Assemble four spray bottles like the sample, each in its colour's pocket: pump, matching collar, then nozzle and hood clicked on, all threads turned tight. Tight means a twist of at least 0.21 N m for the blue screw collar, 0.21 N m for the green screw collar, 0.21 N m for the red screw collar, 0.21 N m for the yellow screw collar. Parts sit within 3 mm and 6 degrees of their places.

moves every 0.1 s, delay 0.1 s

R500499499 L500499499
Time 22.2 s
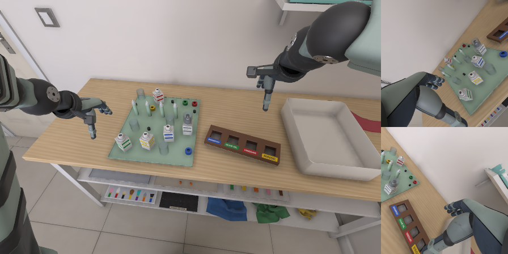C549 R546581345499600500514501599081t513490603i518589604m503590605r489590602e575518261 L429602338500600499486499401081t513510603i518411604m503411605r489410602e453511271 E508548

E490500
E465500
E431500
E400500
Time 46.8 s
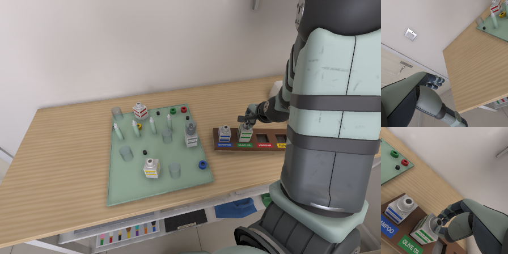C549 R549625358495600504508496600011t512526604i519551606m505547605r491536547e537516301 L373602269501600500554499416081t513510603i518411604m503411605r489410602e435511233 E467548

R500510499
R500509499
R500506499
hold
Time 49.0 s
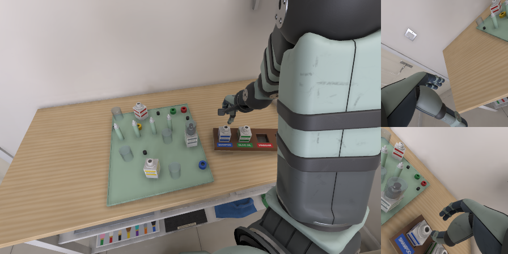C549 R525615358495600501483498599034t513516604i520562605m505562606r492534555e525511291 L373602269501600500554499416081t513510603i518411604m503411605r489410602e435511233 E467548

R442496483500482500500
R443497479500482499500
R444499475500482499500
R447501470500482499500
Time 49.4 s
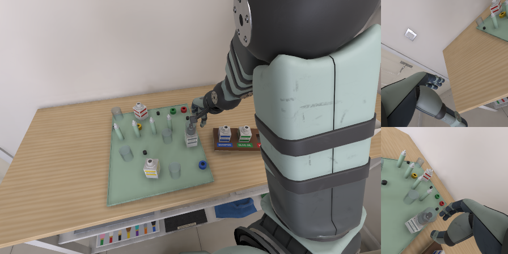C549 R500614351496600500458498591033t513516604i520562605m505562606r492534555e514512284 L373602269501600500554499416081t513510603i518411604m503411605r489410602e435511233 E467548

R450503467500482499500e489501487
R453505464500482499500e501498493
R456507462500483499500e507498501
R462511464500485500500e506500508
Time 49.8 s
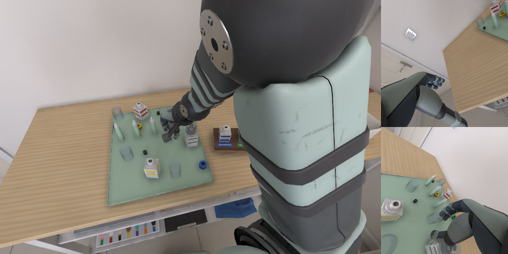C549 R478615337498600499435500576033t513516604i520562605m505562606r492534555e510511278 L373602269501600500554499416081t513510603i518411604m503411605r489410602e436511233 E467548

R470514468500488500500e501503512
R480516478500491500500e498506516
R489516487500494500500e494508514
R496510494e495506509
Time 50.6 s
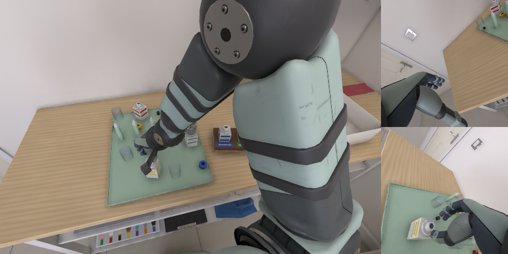C549 R463623322499600499421500561033t513516604i520562605m505562606r492534555e509513284 L373602269501600500553499416081t513510603i518411604m503411605r489410602e436511233 E467548

hold
R501500500
R502500500
hold
hold
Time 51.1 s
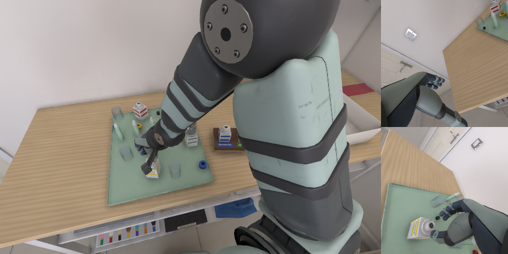C549 R463623323499600499421500561033t513516604i520562605m505562606r492534555e510513284 L373602269501600500553499416081t513510603i518411604m503411605r489410602e436511233 E467548

hold
R500507499
R499515498500500499500
R499518498
R500517499
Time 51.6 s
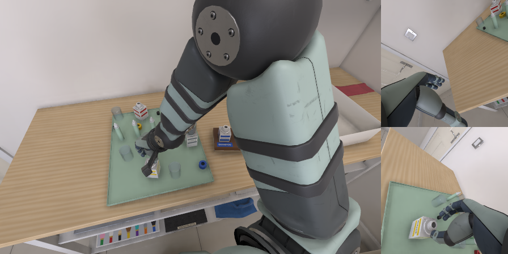C549 R463626322500600499421500561033t513516604i520562605m505562606r492534555e507515286 L373602269501600500554499416081t513510603i518411604m503411605r489410602e435511233 E467548

R501511499
hold
hold
hold
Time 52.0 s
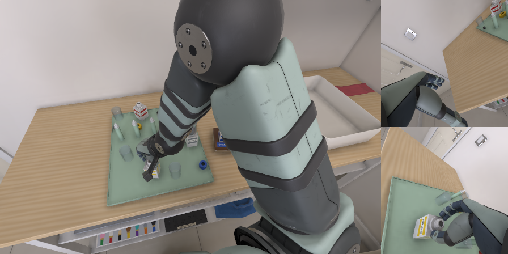C549 R463631322500600499421501561033t513516604i520562605m505562606r492534555e504518289 L373602269501600500553499416081t513510603i518411604m503411605r489410602e436511233 E467548

hold
R501499500t500502500i500498500m500498500
Rt500505500i500495500m500494500
hold
Rt500504500i500495500m500494500
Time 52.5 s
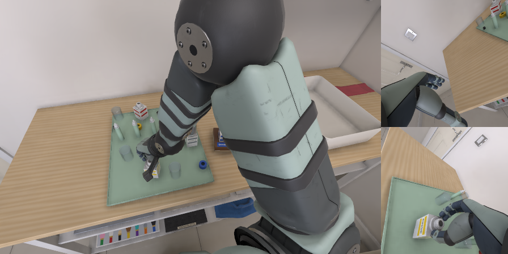C549 R463631322500600499421501561030t513518604i520560605m505560606r492534555e504518289 L373602269501600500553499416081t513510603i518411604m503411605r489410602e436511233 E467548

Rt500504500i500495500m500494500
Rt500504500i500495500m500494500
Rt500504500i500495500m500494500
Rt500504500i500495500m500494500
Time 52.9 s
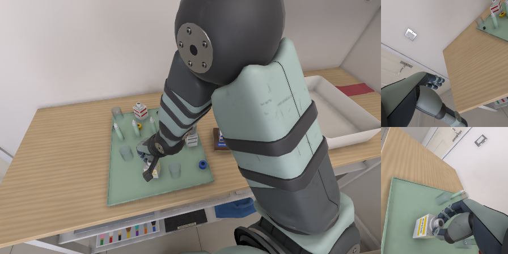C549 R463631322500600499421501561018t513523604i520553605m505552606r492534555e504518289 L373602269501600500554499416081t513510603i518411604m503411605r489410602e436511233 E467548

Rt500499500m500499499
R501498499t500508498i500497499m500496498
R502490499500501500500t501516495i499494497m500493496r500500498
R502480501500502500500t502522492i499492496m499491495
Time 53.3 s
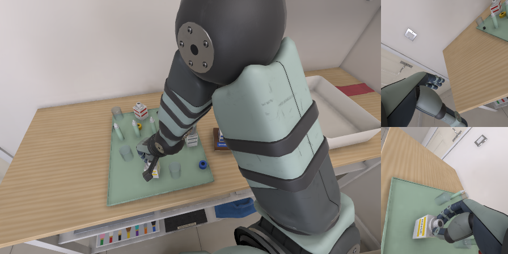C549 R463630322500600499421501561014t513523605i520550606m505550605r492534555e505518288 L373602269501600500554499416081t513510603i518411604m503411605r489410602e436511233 E467548

R505468504500504500500t502514496i499495498m499493497r500500498
R509460509500506500500i499494498r500500498
R516456519500509500500r500500498
R523457529500511500500r500500498
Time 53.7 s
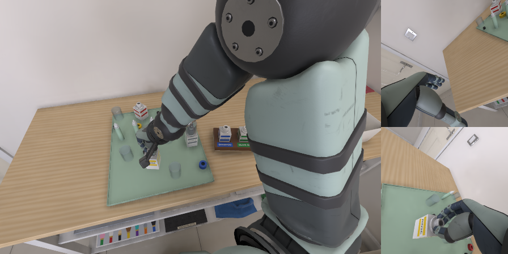C549 R465616325500600499425501566013t513525604i520551605m505550605r492534552e512511281 L373602269501600500553499416081t513510603i518411604m503411605r489410602e436511233 E467548

R530463537500513500500
R535471540500515500500t501513496r500500498
R539478541500516500500
R543483540500516500500
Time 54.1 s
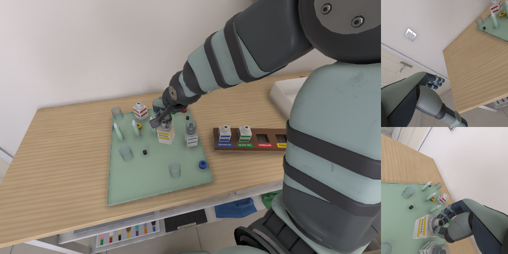C549 R478602342500600499440501580013t513525604i520551605m505550605r492534550e524507278 L373602269501600500553499416081t513510603i518411604m503411605r489410602e435511233 E467548

R546488538500517500500r500501498
R549492535500518500500
R551495531500518500500
R553497527500518500500
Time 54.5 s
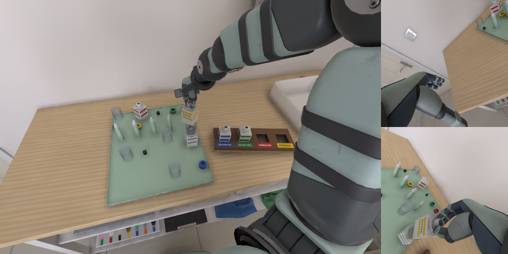C549 R498597358500600498463502593013t513525604i520551605m505550605r492535548e531507281 L373602269501600500553499416081t513510603i518411604m503411605r489410602e435511233 E467548

R554499522500518500500m500494497r500501499
R555500518501518500500
R556500513501518500500e507501505
R558500508500518499500e492501503
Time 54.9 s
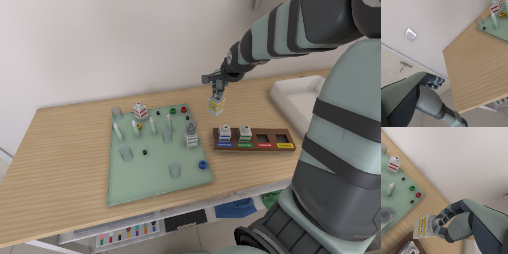C549 R521597367499600498489501599013t513525604i520551605m505550605r492536547e538508285 L373602269501600500553499416081t513510603i518411604m503411605r489410602e435511233 E467548

R559500503500518499500e481502503
R559501498500518500500e477504506
R559504493500518500500e478506511
R560507490500517499500e481509517
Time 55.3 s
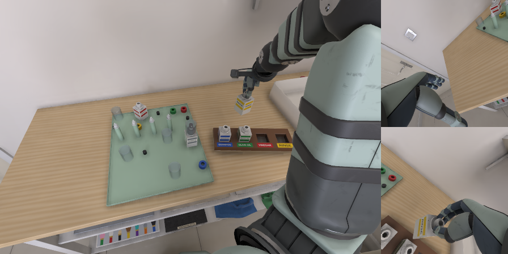C549 R547598369499600498516502599013t513525604i520551605m505550605r492536547e533508286 L373602269501600500554499416081t513510603i518411604m503411605r489410602e435511233 E467548

R559510486500517499500e493509518
R557515483501516500500e510506516
R554522481500515500500e521506517
R549528480500514500500e524509519
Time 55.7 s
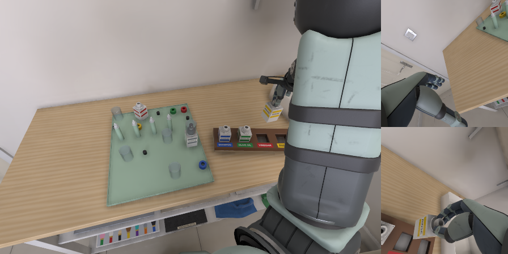C549 R572604363499600499540501592013t513525604i520551605m505550605r492536547e531511293 L373602269501600500553499416081t513510603i518411604m503411605r489410602e435511233 E467548

R538533483500512499500i498493498
R526535487500510499500
R514530493500506500500
R506522496500504500500
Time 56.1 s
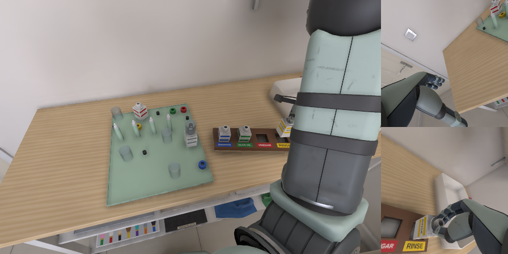C549 R586618356499600499554501584013t513525604i520551605m505550605r492536547e540516302 L373602269501600500553499416081t513510603i518411604m503411605r489410602e435511233 E467548

R502511498
R500503498m500494498
hold
hold
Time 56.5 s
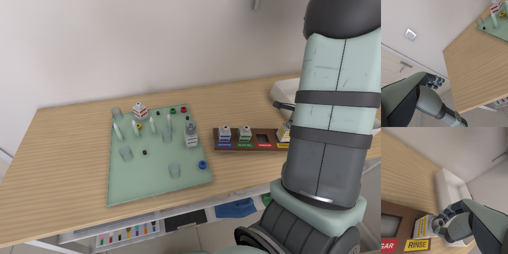C549 R588623356500600499556501583013t513525604i519551605m505550605r492536547e542519306 L373602269501600500553499416081t513510603i518411604m503411605r489410602e435511233 E467548

hold
hold
R499499499
R498498499
hold
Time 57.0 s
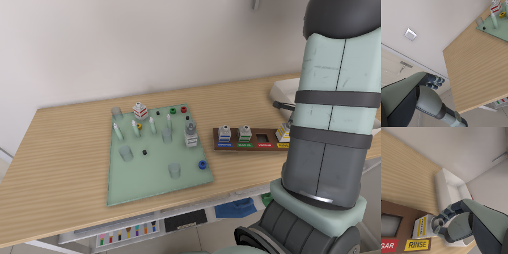C549 R587623356500600499556501583013t513525604i519551605m505550606r492536547e542519306 L373602269501600500554499416081t513510603i518411604m503411605r489410602e435511233 E467548

hold
R500499498
hold
R500500499500501500500
R501501500501504499500
R501503501501505498500
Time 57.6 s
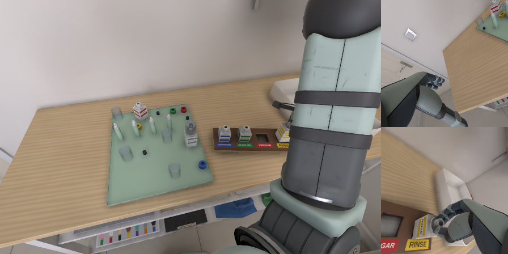C549 R587623356500600499557501582013t513525604i519551605m505550606r492536547e542519306 L373602269501600500553499416081t513510603i518411604m503411605r489410602e435511233 E467548

R501505501501505497500
R501507500501504498500
R501509499
R500511499
